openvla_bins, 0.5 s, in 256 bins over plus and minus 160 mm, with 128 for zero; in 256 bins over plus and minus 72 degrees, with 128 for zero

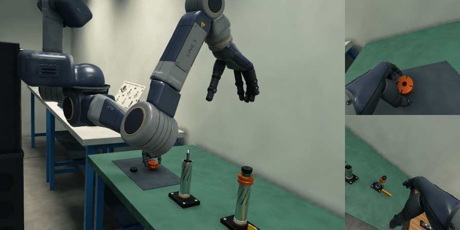R 142 -47 775, -8 98 19, 85 -3 53, 96, tips 15 -12 123, 21 106 124, 4 106 125, -13 107 122, -28 104 102. L -96 234 1480, 19 97 -12, -74 6 -67, 44, tips 15 -7 124, 15 -87 125, 7 -44 74, -10 -40 66, -21 -39 59. Base. Camera 549, 8 -98 -19

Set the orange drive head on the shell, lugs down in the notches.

128 128 128 128 128 128 255 128 128 128 128 128 128 128 128 128 128 128 128 128 128 128 128 130 128 128 128 128 99 128 125 128 128 132 128 128 128 128 128 128 128 128 128 128 128 128 128
